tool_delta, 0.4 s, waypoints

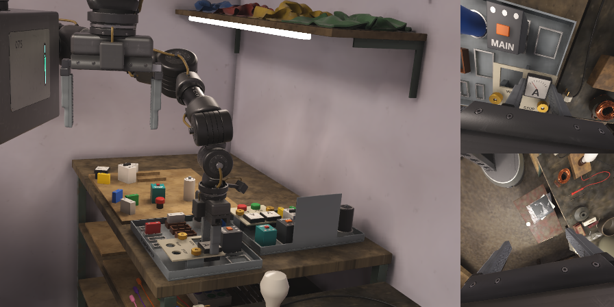R -161 179 851, 1 100 0, 99 -1 17, 110. L -11 567 1321, 0 100 0, 41 0 -91, 45. Camera 628, 2 25 97, 100 -7 0

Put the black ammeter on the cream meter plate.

R499504501500500500500 L500500501500499501510
